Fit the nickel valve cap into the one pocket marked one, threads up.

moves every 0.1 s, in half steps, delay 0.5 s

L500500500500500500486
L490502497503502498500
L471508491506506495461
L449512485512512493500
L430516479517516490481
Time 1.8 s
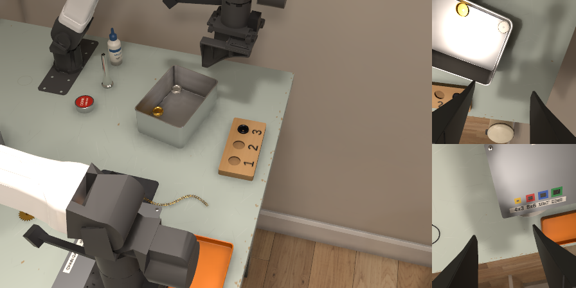C548 R466697351500600500525500597075 L504699495500600500525500597075

L426516477519518489500
L435516478517516490493
L449514481514514492500
L463510487511508495500
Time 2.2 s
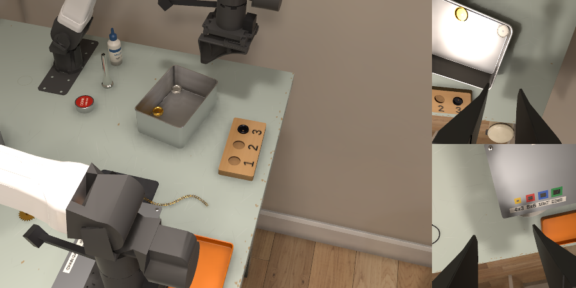C548 R466697351500600500525500597075 L501700494502600502528497596036

L478506494
L489502498503502498500
hold
hold
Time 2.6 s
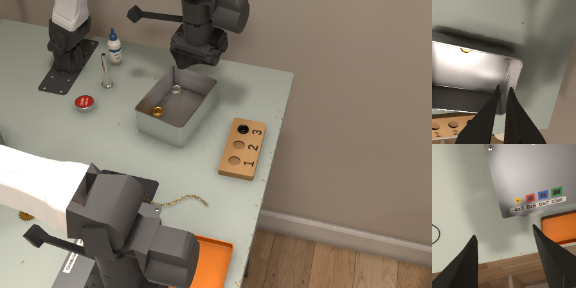C548 R466697351500600500525500597075 L488703490509599513537485592013

L502504499
L503518500
L504536505
L503554510
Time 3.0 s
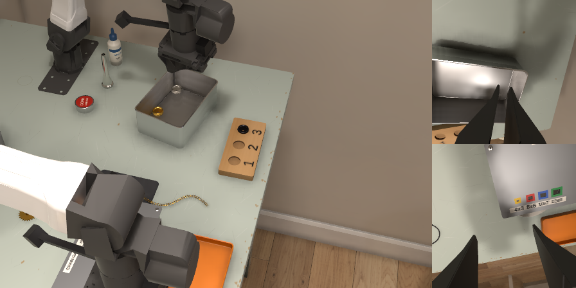C548 R466697351500600500525500597075 L484704489512598516540481590013

L501564514
L499562516
L499554516
L499542513
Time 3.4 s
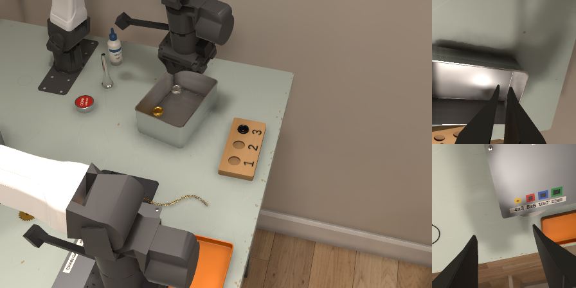C548 R466697351500600500525500597075 L484706489512598516540480590013

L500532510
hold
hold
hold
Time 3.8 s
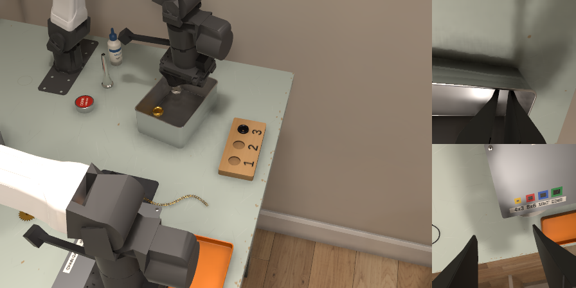C548 R466697351500600500525500597075 L485717492512598516540480590013

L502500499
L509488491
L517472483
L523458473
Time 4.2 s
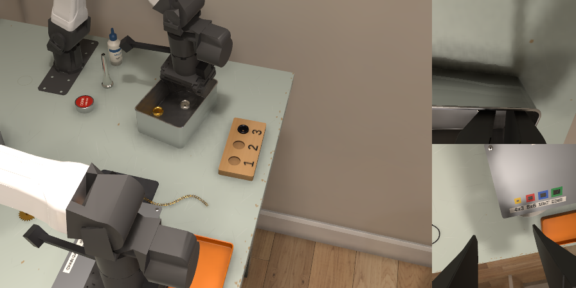C548 R466697351500600500525500597075 L485721493512598516539480590013

L525454470
L523462473
L516474481
hold
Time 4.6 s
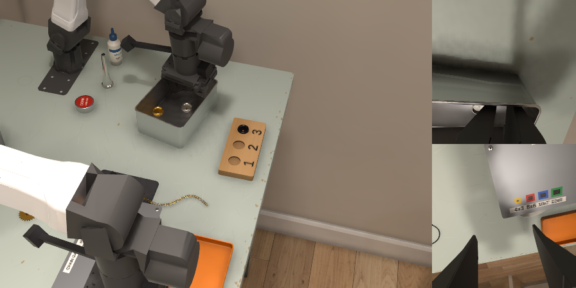C548 R466697351500600500525500597075 L486720492512598516540480590013

hold
hold
L501502494493500498500
L502506489485502493500
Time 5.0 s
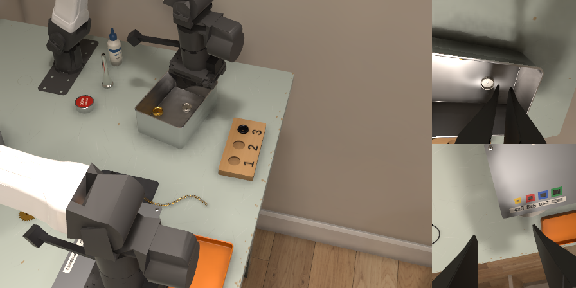C548 R466697351500600500525500597075 L490713487512598516540480590013

L500518480476504490500
L501532477472504488500
L500536476473504490500
L501536477479504491500
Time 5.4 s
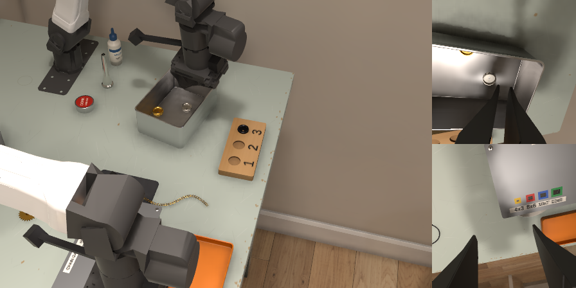C548 R466697351500600500525500597075 L490712486512598516540481590013

L503530483485502493500
L500524490
hold
L500506500497500500500
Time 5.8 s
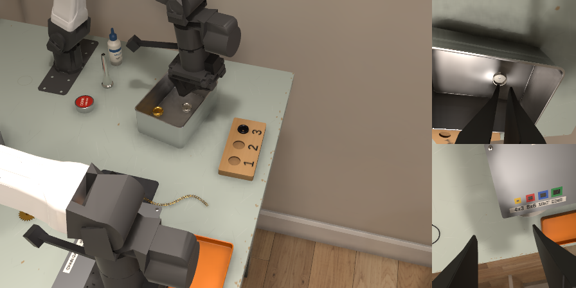C548 R466697351500600500525500597075 L490716483518598501541492591013

L502502499
hold
hold
L500502497
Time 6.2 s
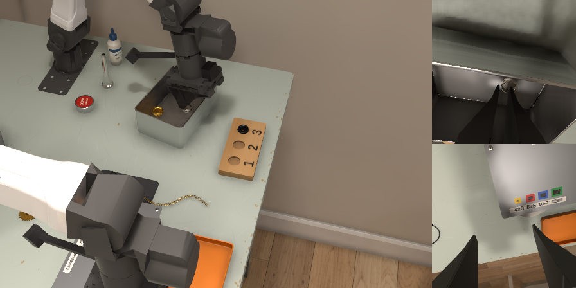C548 R466697351500600500525500597075 L490721480521597492541498591013

L500506497
L502510499498500501500
L500512497
hold
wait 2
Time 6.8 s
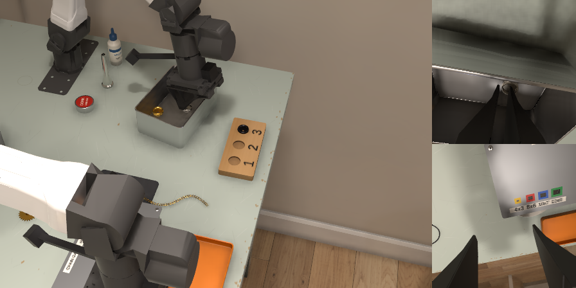C548 R466697351500600500525500597075 L490722480521597491542499591013

L500502500500500500492
hold
hold
hold
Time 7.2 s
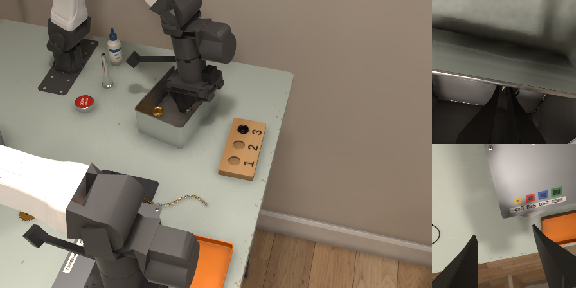C548 R466697351500600500525500597075 L490723479521597491542500591013

hold
hold
L497480500
L497460500
L499440498
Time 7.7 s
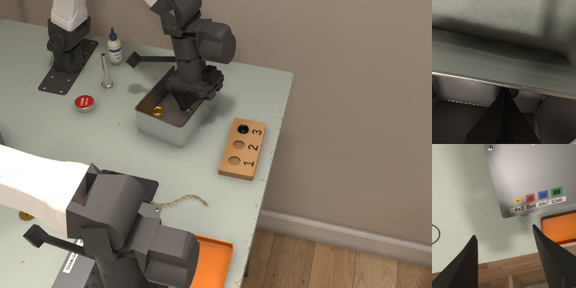C548 R466697351500600500525500597075 L490723479521597491542500591003

L500430493498500501500
L509422479498500504500
L521424460498500507500
L542446435494500509500
L554476418493500510500
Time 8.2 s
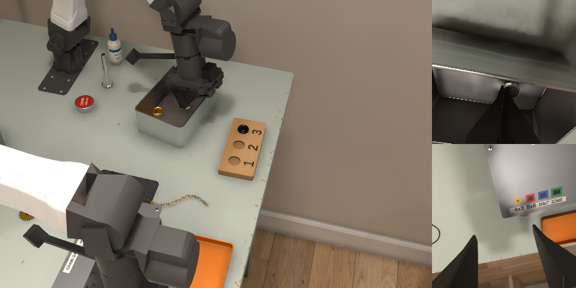C548 R466697351500600500525500597075 L490720479521597491542500591003

L560504409494500509500
L558520410496500508500
L555532413498500507500
L554538414498500507500
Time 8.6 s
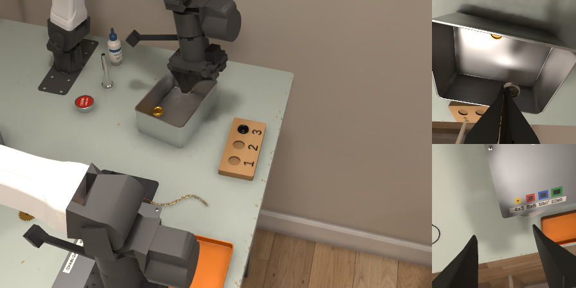C548 R466697351500600500525500597075 L492707475519598490542502591003

L548540420498500507500
L543538429
L529536449
L518534464500502503500
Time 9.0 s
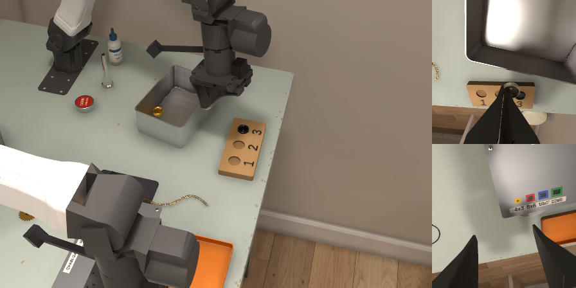C548 R466697351500600500525500597075 L502705459514598486542507591003

L507530482
L501526494500500503500
L497518500
hold
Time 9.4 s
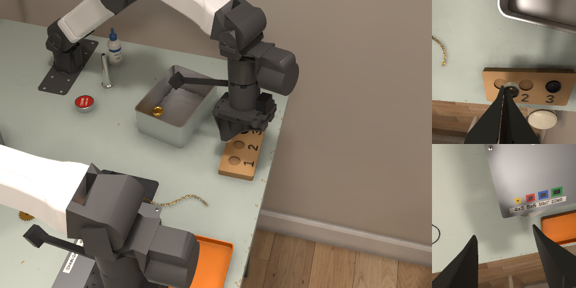C548 R466697351500600500525500597075 L512712444511598484542510590003

hold
hold
L504498495
L508500494
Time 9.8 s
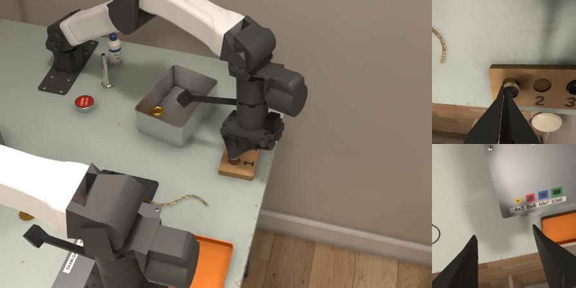C548 R466697351500600500525500597075 L514717440510598484542511590003

L506500495
hold
hold
hold
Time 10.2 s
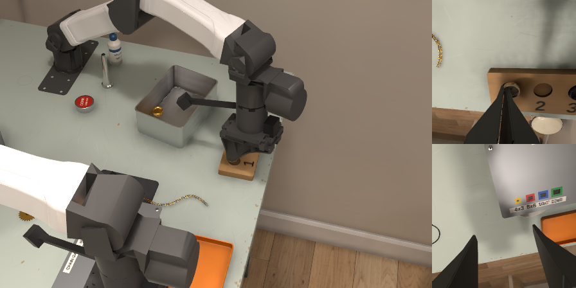C548 R466697351500600500525500597075 L514719440509598484542511590003

L500504500
L498506501
L497506500
L500508500500500500500
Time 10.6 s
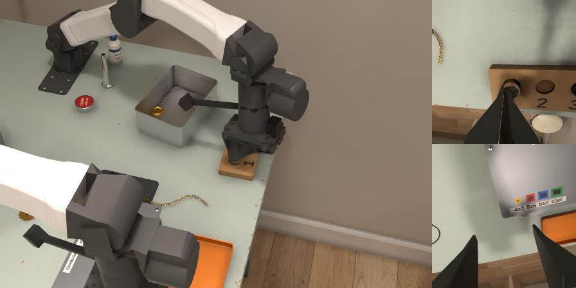C548 R466697351500600500525500597075 L515719439510598484542511590003

L503508500
L500508500
L500506500502500499500
hold
hold
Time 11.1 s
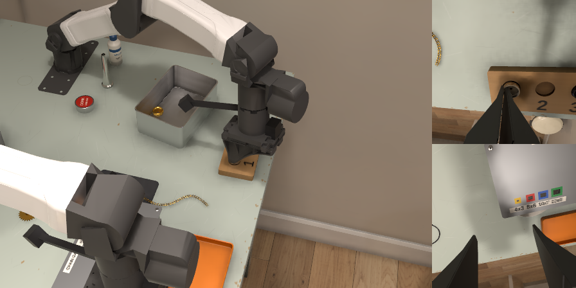C548 R466697351500600500525500597075 L515720439509598484542511590003

hold
L501502502500500500509
hold
hold
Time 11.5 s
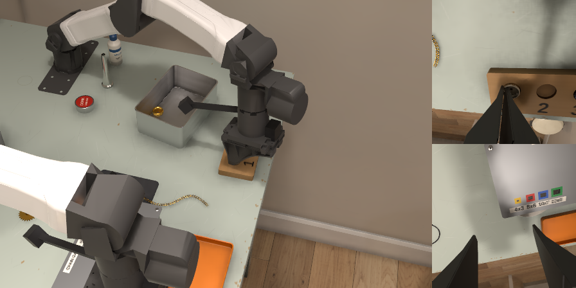C548 R466697351500600500526500597075 L515721439510598484542511590003

hold
hold
hold
L501500502
L501488502
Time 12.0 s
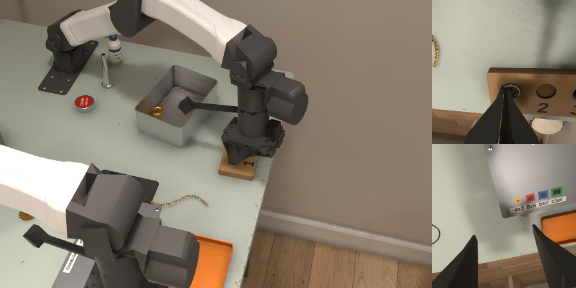C548 R466697351500600500525500597075 L515721439510598484542511590003

L498472501500500500508
L497456502499500498500
L495450506499500498518
L491440509
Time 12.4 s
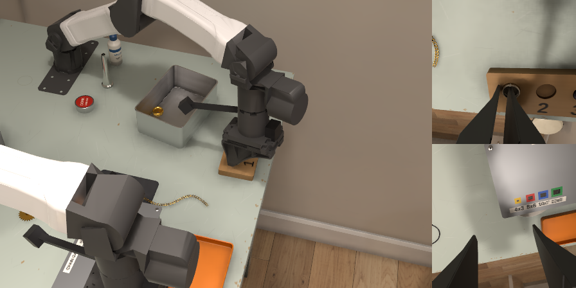C548 R466697351500600500525500597075 L515721439510598484542511590012

L489436508499500498507
L490446507499500498500
L494462505
L498478504
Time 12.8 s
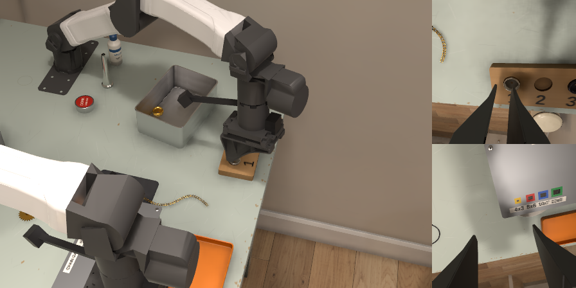C548 R466697351500600500525500597075 L515716440510598484542511590031

hold
hold
L498500501500500500500
hold
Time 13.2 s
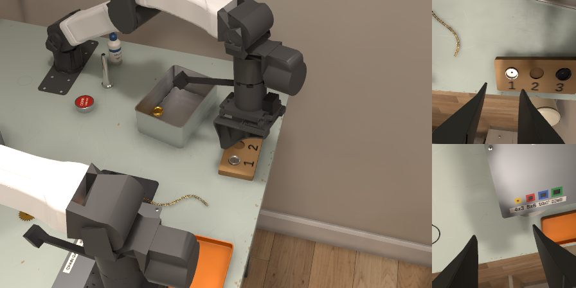C548 R466697351500600500525500597075 L513705441511598483542511590045

hold
hold
hold
hold
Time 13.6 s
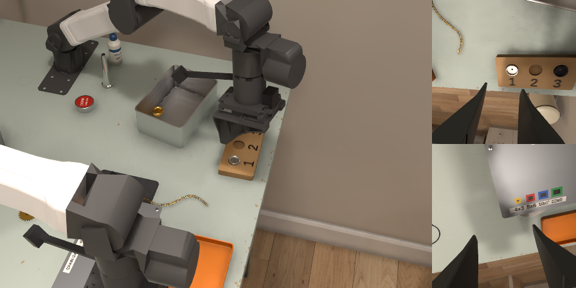C548 R466697351500600500525500597075 L513703441512598483542511590045

hold
hold
hold
hold
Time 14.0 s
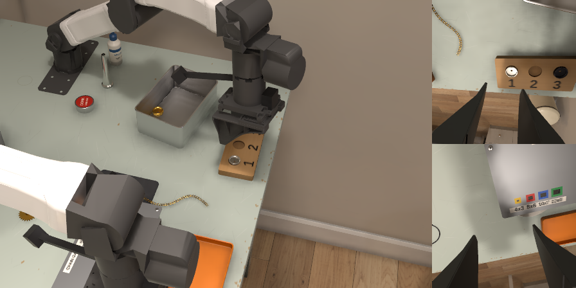C548 R466697351500600500525500597075 L513704441511598483542511590045

hold
hold
hold
hold
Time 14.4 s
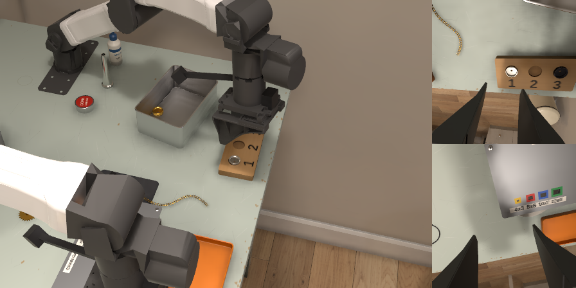C548 R466697351500600500525500597075 L513704441511598483542511590045

hold
hold
hold
hold
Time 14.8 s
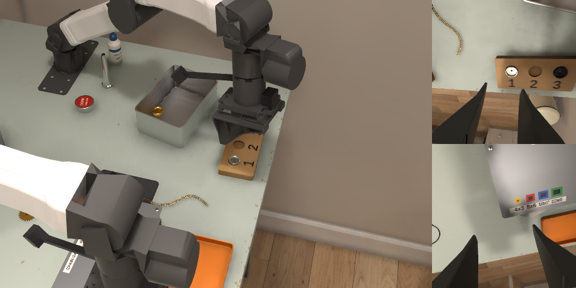C548 R466697351500600500525500597075 L513704441511598483542511590045

done
